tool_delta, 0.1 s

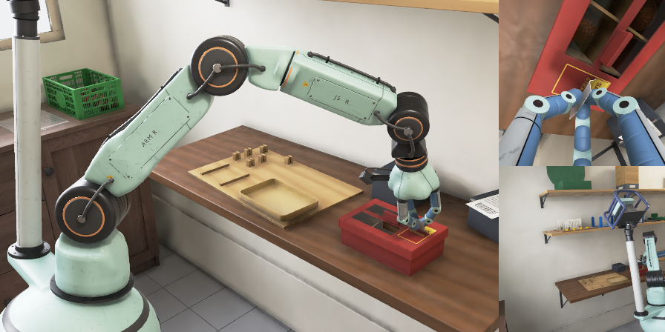R 313 577 969, 18 97 17, 74 -25 63, 0, tips 0 -8 146, 6 4 146, -6 4 146. Base. Camera 675, -2 41 91, 100 5 0

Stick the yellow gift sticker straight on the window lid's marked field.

R500498506507500500500t500509495i490493493m510493493
